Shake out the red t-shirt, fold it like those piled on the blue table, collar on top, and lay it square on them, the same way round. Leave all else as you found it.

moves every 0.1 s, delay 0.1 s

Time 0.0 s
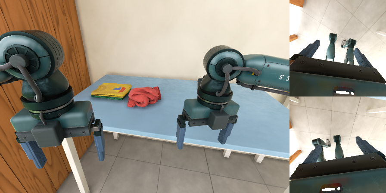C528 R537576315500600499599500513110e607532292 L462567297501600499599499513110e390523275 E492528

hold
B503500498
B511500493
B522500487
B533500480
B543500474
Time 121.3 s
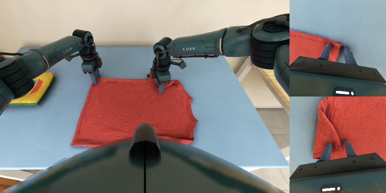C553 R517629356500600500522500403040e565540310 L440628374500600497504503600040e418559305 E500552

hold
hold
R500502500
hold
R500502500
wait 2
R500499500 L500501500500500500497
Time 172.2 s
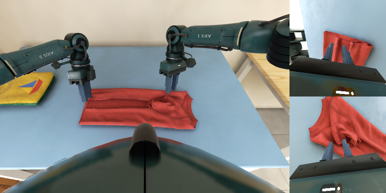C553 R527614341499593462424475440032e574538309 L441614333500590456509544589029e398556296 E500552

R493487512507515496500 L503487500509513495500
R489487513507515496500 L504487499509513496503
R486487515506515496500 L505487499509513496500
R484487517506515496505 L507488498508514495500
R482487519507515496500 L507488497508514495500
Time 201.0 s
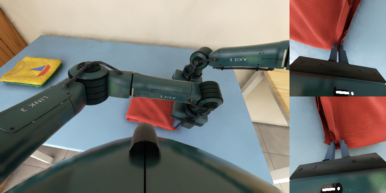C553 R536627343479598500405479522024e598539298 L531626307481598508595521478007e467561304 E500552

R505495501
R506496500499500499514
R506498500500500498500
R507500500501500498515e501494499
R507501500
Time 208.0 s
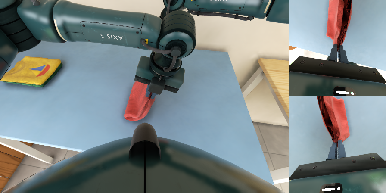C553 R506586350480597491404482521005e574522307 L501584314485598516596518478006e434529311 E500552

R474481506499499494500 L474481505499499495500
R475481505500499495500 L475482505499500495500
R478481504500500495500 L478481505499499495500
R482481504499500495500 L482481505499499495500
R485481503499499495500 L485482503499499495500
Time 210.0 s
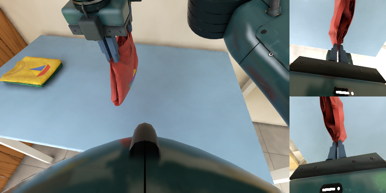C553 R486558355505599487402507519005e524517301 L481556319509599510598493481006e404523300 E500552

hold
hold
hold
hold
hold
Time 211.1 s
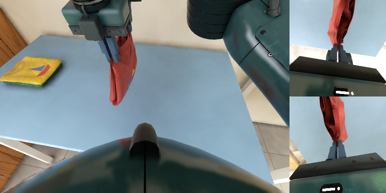C553 R486558355505599487402507519005e524517301 L481556319509599510598493481006e404523300 E500552

R511501509505499497500 L511501509503500495500
R514501510505500497500 L513502510503499495500
R513501510506499497500 L513502510503499495500
R514501510506499497500 L513501510503499494500
R513501510506500497500 L513501510503500494500
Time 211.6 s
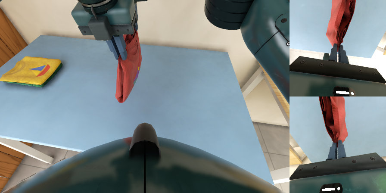C553 R492559360509599496402510518005e534513303 L487557323517597515597486482006e406525302 E500552

R513501510506500497500 L513501510503500495500
R512501509505499498500 L512501510503499495500
R508500506503499499500 L507501506502499497500
L502500502501500499500
hold
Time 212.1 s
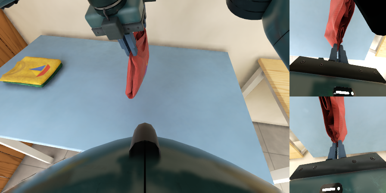C553 R497559364513599505402512518005e538512304 L492558328524595520596479482006e407527303 E500552

hold
hold
hold
hold
hold
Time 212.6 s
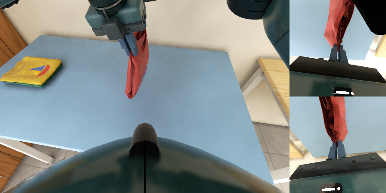C553 R497559364513599505402512518005e538512304 L492558328524595520596479481006e407527303 E500552

B501503500
B501506500
B502509500
B502512500
B503515500
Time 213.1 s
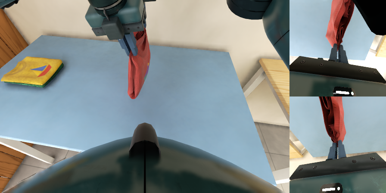C553 R497559364513599505402512518005e537512304 L492558328524595520596479482006e407526303 E500552

B504517499
B504520499
B504523500
B505526500
B506528500
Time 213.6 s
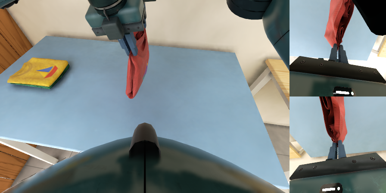C553 R497559364513599505402512518005e537512304 L492558328524595520596479482006e406526303 E500552

B506530499
B506532499
B507534499
B507535500
B507536500
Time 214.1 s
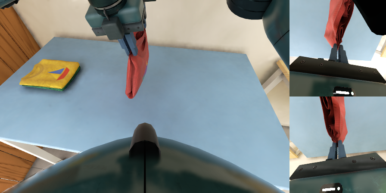C553 R497559364513599505402512518005e536512304 L492558328524595520596479482006e405527303 E500552

B508537499
B508538499
B508538499
B507538499
B507538500
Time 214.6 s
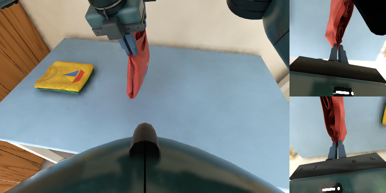C553 R497559364513599505402512518005e536512304 L492558328524595520596479482006e405526303 E500552

B508538500
B508538499
B507537499
B507535499
B507534500
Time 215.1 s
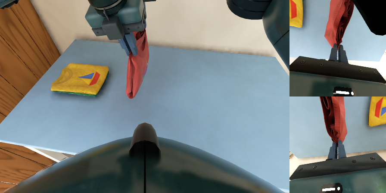C553 R497559364513599505402512518005e537512304 L492558328524595520596479482006e406526303 E500552

B507532500
B506530499
B506528499
B505527500
B505524500
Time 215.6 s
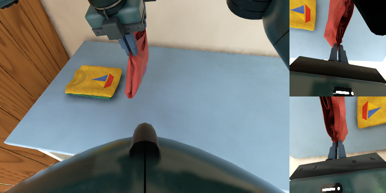C553 R497559364513599505402512518005e538512304 L492558328524595520596479482006e407527303 E500552

B504521499
B504518499
B503516500
B502513500
B502510500
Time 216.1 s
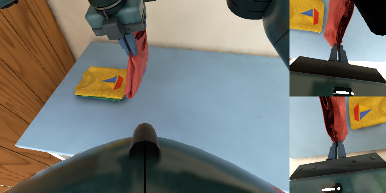C553 R497559364513599505402512518005e538512304 L492558328524595520596479482006e407526303 E500552

B502507500
hold
hold
hold
hold
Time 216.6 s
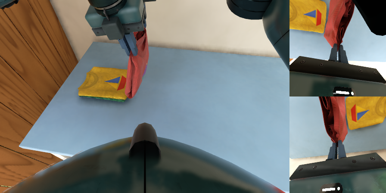C553 R497559364513599505402512518005e538512304 L492558328524595520596479482006e407527303 E500552

hold
hold
R501500500
R505500499 L504500499 B500501502
R512500498500502500500 L510500499500502500500 B501504507
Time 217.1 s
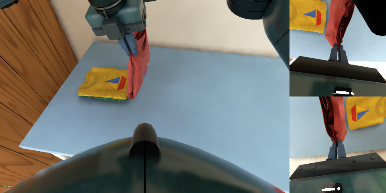C553 R497559364513599505402512518005e538512304 L492558328524595520596479482006e407526303 E500552

R517499498 L515500498 B502507511
R516500498500502500500 L514500498500502500500 B503508511
R511500498 L509500499 B502506508
R506500499 L505500500
R504500499 L503499499 B500500501
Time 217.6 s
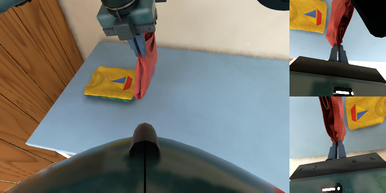C553 R505559363513599505403511521005e548509304 L499558327525595519596480479006e413526305 E500552

R504500499500501500500 L504499499500501499500 B501500502
R506500500 L505500499 B501502504
R507500499 L506501499500501500500 B501504505
R510499498500501499500 L508500499500501500500 B501504506
R512499498500502499500 L511499498500502500500 B501505507
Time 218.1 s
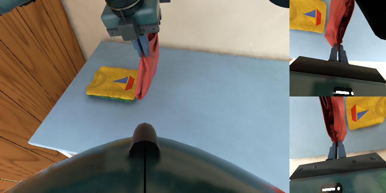C553 R508559362513599504403511522005e552508305 L501558326525595519595479477006e415526306 E500552

R514500498500502500500 L513500498500502500500 B502506509
R516500497500502500500 L513500498500502500500 B502506510
R518500497499502500500 L514500497500502500500 B502507511
R520500496499502500500 L516500497500502500500 B503508512
R520500495500503500500 L517499497500502499500 B503508513
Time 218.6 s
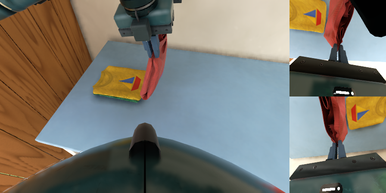C553 R517559361513599503404512526005e561506304 L509558325525595518594480474006e421525308 E500552

R520500495500503500500 L518499496500503499500 B503508513
R522500495500503500500 L519499495501503500500 B503509514
R524500494500503499500 L520500495501503500500 B503509515
R524500494500503499500 L520500495500503499500 B503510515
R524500494500503500500 L521500495500503500500 B503510515
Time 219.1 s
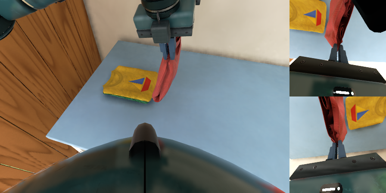C553 R529559357513599503406512532005e573504301 L519558322527595517593479469006e431524310 E500552

R524500493499503500500 L521500494500503500500 B503510516
R525500492499503500500 L521500494500503500500 B503510516
R524500492500503500500 L520499494500503499500 B503510516
R524500492500503499500 L520499493500503499500 B503510515
R523500492500503499500 L520500493500503500500 B503510515
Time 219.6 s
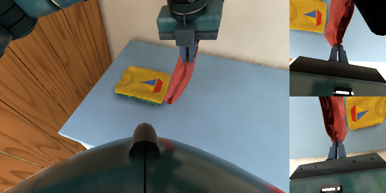C553 R541559354513599502408511537005e584504297 L530558319528595515591479464006e440523310 E500552

R523500492500503500500e518497489 L519500493500503500500 B503509515
R522500492500503500500 L518500494500503500500 B503509514
R520499492500502500500 L518500494500503500500 B503509514
R519500493499502500500 L516500494 B503508513
R518500493499502500500 L515500494500502499500 B502508512
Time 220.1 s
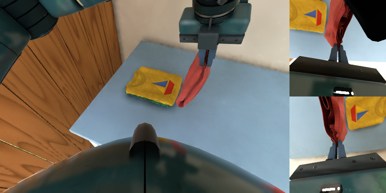C553 R554559349513599502410511542005e595504290 L541558315528595513589480458006e451522309 E500552

R517500493500502500500 L515500494500503499500 B502507511
R515499493500502499500 L512499494500502500500 B502506510
R514500495500502499500 L511499495500501500500 B502506509
R512501495500502500500 L510500496500502500500 B502505508
R509500495 L508500497 B501504507
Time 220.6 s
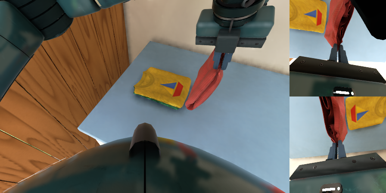C553 R563559345514599501412512545005e602505286 L548558312529595512587479455006e458522308 E500552

R508499497500501500500 L507500497500501500500 B501503505
R506500498 L505500497 B501503504
R504500498 L503500499 B501502503
hold
hold
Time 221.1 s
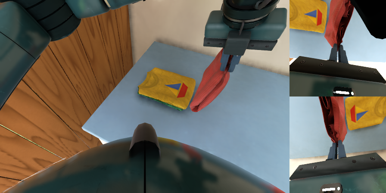C553 R566559344514599501412512546005e605505283 L551558311529595512586479454006e461522307 E500552

hold
hold
hold
hold
hold
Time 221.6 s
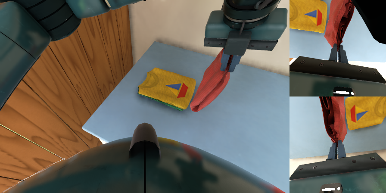C553 R566559344514599501412512546005e605505283 L551558311529595512586479454006e461522307 E500552

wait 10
R500500501 L500500501
R500501506 L500500506499500500500
R501502512 L499501511
R501503514 L498502512498500501500
R500505513 L498503512
R500505511 L499504510499501501500
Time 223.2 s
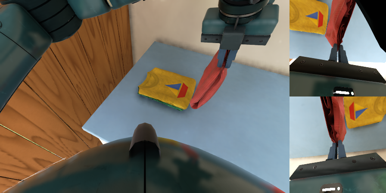C553 R567560349513599501412512546005e602506286 L550558315528595510587479454006e461522307 E500552

R499506510 L498504509499501501500
R499507509 L497505508498500501500
R498507508 L497505508498500501500
R497507507 L497505507
R497508505 L497506504499501500500
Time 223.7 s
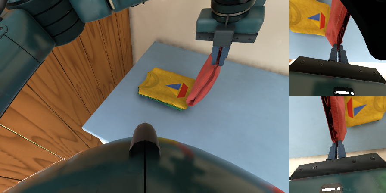C553 R566565354513599501412512546005e599508290 L549561320526596507586480454006e461525308 E500552

R497510504 L496508503
R496512503 L496511503
R496512503 L495512503
R495511503 L495512503
R493509504500501499500 L493509504499500500500
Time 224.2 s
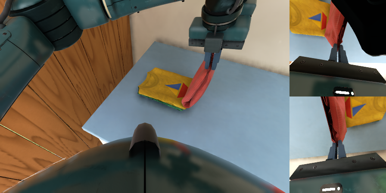C553 R564571356514599501412512546005e597511293 L547567322527596506586479454006e458528309 E500552

R490507505500501498500 L490507505499500499500
R487504507 L487505506499501499500
R485503507499500499500 L485504506499501499500
R484504507499501498500 L485504507499501499500
R485506508 L485505508499501498500
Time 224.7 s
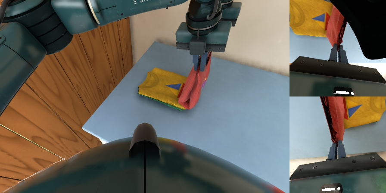C553 R557573359516599499413514547005e591512297 L540570325528596504585477453006e452530311 E500552

R486507508 L485507507
R486508507500500499500 L486509507
R487510507 L486512507
R487512507 L485514506
R486514508500500499500 L485516507499500499500
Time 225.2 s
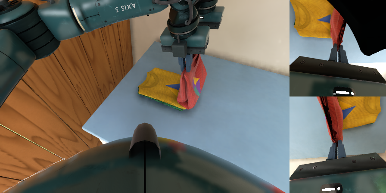C553 R549579364518598499414516548005e581515303 L532576330530595503585475453006e442535312 E500552

R487513507 L487516507
R492509504 L492510504
hold
hold
R501500500499500500500
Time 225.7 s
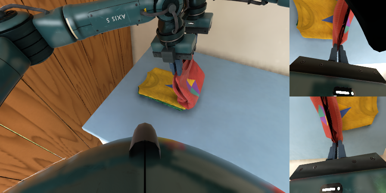C553 R545583366518598499414517548005e577517305 L528580332531595503584474453006e438538312 E500552

hold
hold
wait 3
L500499500
hold
hold
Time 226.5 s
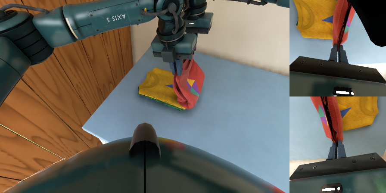C553 R545583366518598498414517548005e577518305 L528580332530595503584474453006e439538312 E500552

hold
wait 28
R494506503501500500500 L494506503501500500500
R488512506502500501500 L488513506501499500500
R486514507 L486516507501499500500
R487514507502500501500 L487515506502500500500
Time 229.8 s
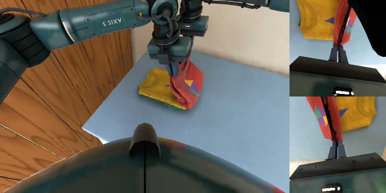C553 R541587368517598500414515548005e574520306 L524584334530595504585475453006e435540311 E500552

R487514507 L487515506502500501500
R487514507502499501500 L487515506
R488514506502499501500 L487515506501499500500
R489514506503500501500 L487515506501499501500
R488514506 L488514506502499501500
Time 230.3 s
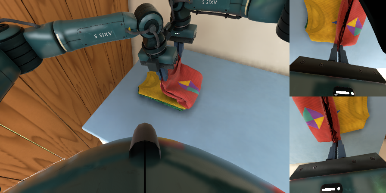C553 R535594371515599503413512548005e569524308 L518592337530595507586477454006e430544311 E500552

R488514506502499501500 L488514505502500501500
R489514506502499501500 L488514505502500501500
R489513506502499501500 L489514506502499501500
R490514506 L489514506
R490514506502499501500 L490514505501500501500
